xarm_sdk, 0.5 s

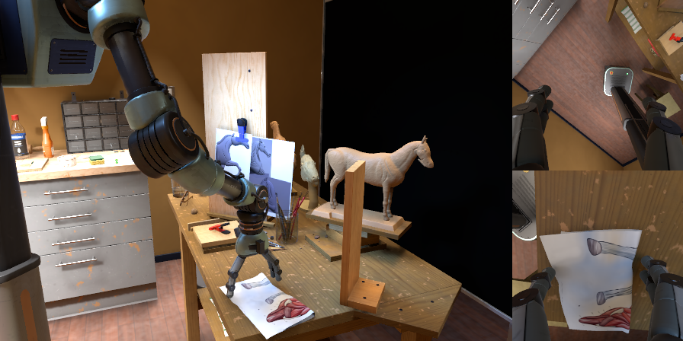R 266 -441 812, 3 -1 -100, 85 -52 3, 125, tips 0 -71 146, 12 70 147, -12 70 147. L 314 326 1378, 0 0 -100, 0 -100 0, 126, tips 0 75 145, 12 -74 147, -12 -74 147. Camera -561 -846 1353, 87 42 -25, 43 -90 -1
right.set_servo_cartesian([266.2, -440.5, 811.7, 178.2, -0.3, 58.8])
right.set_gripper_position(839)
right.move_thumb(0.0, -71.2, 145.5)
right.move_index(11.5, 70.3, 147.0)
right.move_middle(-11.5, 70.4, 146.7)
left.set_servo_cartesian([313.6, 326.4, 1377.5, -180.0, 0.1, 0.0])
left.set_gripper_position(850)
left.move_thumb(0.0, 75.2, 145.4)
left.move_index(11.5, -74.1, 146.5)
left.move_middle(-11.5, -74.1, 146.5)

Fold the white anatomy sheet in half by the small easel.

right.set_servo_cartesian([266.2, -440.4, 805.2, 174.6, 0.1, 58.8])
right.set_gripper_position(837)
right.move_thumb(0.0, -71.3, 145.6)
right.move_index(11.5, 70.3, 147.1)
right.move_middle(-11.5, 70.4, 146.8)
left.set_servo_cartesian([313.6, 326.6, 1377.5, -180.0, 0.1, 0.0])
